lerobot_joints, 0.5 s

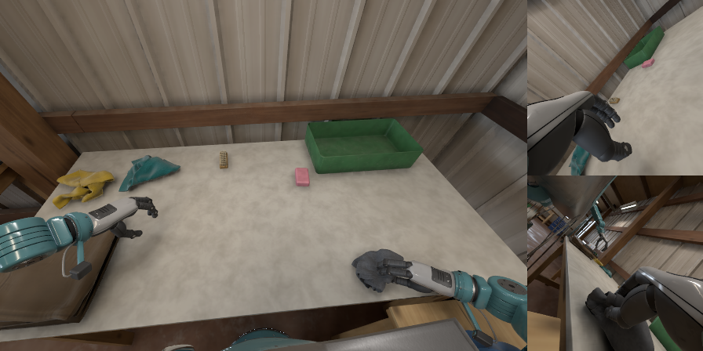R joints -36 43 15 88 136 -66 -117, 244 -357 43, 33 50 -80, 44 67 60, 7, tips 15 39 123, 16 60 125, 4 60 125. L joints 69 77 -97 119 34 -17 40, 435 264 143, 21 -15 -97, -79 56 -26, 41, tips 15 -19 125, 21 -74 125, 4 -74 125. Torso joints 376. Base. Head -8 48. Camera 124 -11 631, 66 -9 -74, -14 -99 0
{"right_j1.pos": -36.0, "right_j2.pos": 42.8, "right_j3.pos": 15.4, "right_j4.pos": 87.6, "right_j5.pos": 136.1, "right_j6.pos": -66.2, "right_j7.pos": -117.1, "right_grip.pos": 7, "right_thumb_x.pos": 15.2, "right_thumb_y.pos": 38.7, "right_thumb_z.pos": 123.1, "right_index_x.pos": 16.0, "right_index_y.pos": 60.2, "right_index_z.pos": 124.6, "right_middle_x.pos": 4.3, "right_middle_y.pos": 60.3, "right_middle_z.pos": 125.0, "left_j1.pos": 68.8, "left_j2.pos": 77.0, "left_j3.pos": -97.3, "left_j4.pos": 118.8, "left_j5.pos": 33.6, "left_j6.pos": -16.6, "left_j7.pos": 40.3, "left_grip.pos": 42, "left_thumb_x.pos": 15.0, "left_thumb_y.pos": -18.8, "left_thumb_z.pos": 124.7, "left_index_x.pos": 21.3, "left_index_y.pos": -74.4, "left_index_z.pos": 125.2, "left_middle_x.pos": 4.1, "left_middle_y.pos": -74.2, "left_middle_z.pos": 125.3, "t1.pos": 376.2, "forward.pos": 0.0, "left.pos": 0.0, "turn_left.pos": 0.0, "pan.pos": -8.0, "tilt.pos": 48.0}

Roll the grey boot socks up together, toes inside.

{"right_j1.pos": -36.2, "right_j2.pos": 42.8, "right_j3.pos": 15.5, "right_j4.pos": 88.4, "right_j5.pos": 136.0, "right_j6.pos": -65.6, "right_j7.pos": -116.6, "right_grip.pos": 0, "right_thumb_x.pos": 15.9, "right_thumb_y.pos": 38.7, "right_thumb_z.pos": 122.6, "right_index_x.pos": 20.2, "right_index_y.pos": 56.9, "right_index_z.pos": 123.8, "right_middle_x.pos": 4.3, "right_middle_y.pos": 59.9, "right_middle_z.pos": 124.5, "left_j1.pos": 68.8, "left_j2.pos": 77.0, "left_j3.pos": -97.3, "left_j4.pos": 118.8, "left_j5.pos": 33.6, "left_j6.pos": -16.7, "left_j7.pos": 40.4, "left_grip.pos": 42, "left_thumb_x.pos": 14.9, "left_thumb_y.pos": -18.8, "left_thumb_z.pos": 124.7, "left_index_x.pos": 21.5, "left_index_y.pos": -74.2, "left_index_z.pos": 125.3, "left_middle_x.pos": 4.1, "left_middle_y.pos": -74.2, "left_middle_z.pos": 125.3, "t1.pos": 376.2, "forward.pos": 0.0, "left.pos": 0.0, "turn_left.pos": 0.0, "pan.pos": -8.1, "tilt.pos": 48.0}
